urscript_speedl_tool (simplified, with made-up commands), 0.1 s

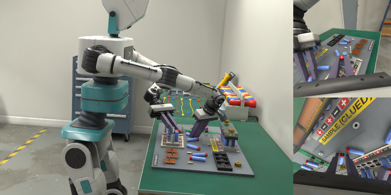R 268 525 1767, -29 87 41, -82 0 -57, 29. L 163 479 1669, 47 50 -73, -84 0 -54, 17. Base. Camera 554, 1 19 98, 100 -5 0

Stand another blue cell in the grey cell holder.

right: speedl(in_tool([0.004, -0.002, -0.004, 0.00, 0.00, 0.00]), a=5)
right: rq_move(255)
left: speedl(in_tool([-0.004, 0.004, 0.002, 0.00, 0.00, 0.00]), a=5)
left: rq_move(192)
set_base([0.000, 0.000, 0.00])
